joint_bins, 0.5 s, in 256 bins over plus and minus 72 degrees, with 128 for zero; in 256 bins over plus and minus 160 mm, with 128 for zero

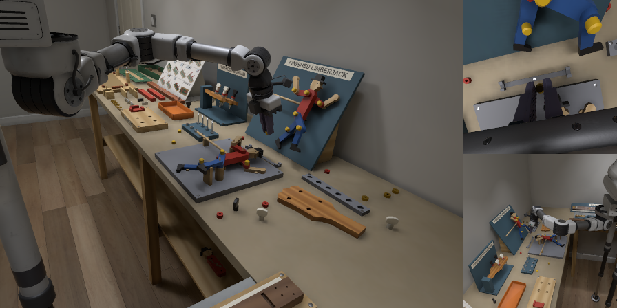R joints -40 100 91 102 95 76 124, 805 -108 109, 30 -4 -95, -13 -99 0, 12. Torso joints 636. Base. Camera 122 -712 440, 60 68 -43, 77 -64 5

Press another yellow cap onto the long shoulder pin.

117 129 125 159 131 130 107 0 128 128 128 128
